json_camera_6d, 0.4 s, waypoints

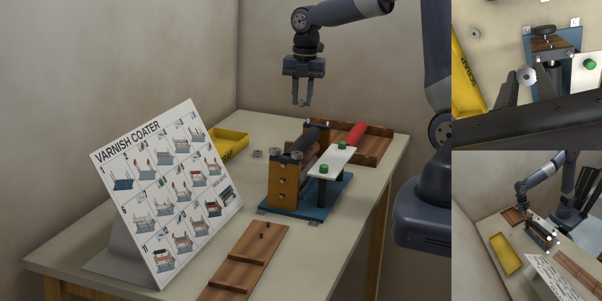R 211 -138 1722, -2 93 37, 96 12 -25, 27. Base. Camera 705, 2 -93 -37
{"arm": {"position": [0.211, -0.138, 1.722], "rotation": [0.276, -0.347, 0.896, 0.961, 0.120, -0.249], "gripper": 0.027}, "base": [0.000, 0.000, 0.000]}

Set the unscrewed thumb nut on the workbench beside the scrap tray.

{"arm": {"position": [0.121, -0.132, 1.756], "rotation": [0.902, -0.140, 0.409, 0.432, 0.343, -0.834], "gripper": 0.000}, "base": [0.000, 0.000, 0.000]}
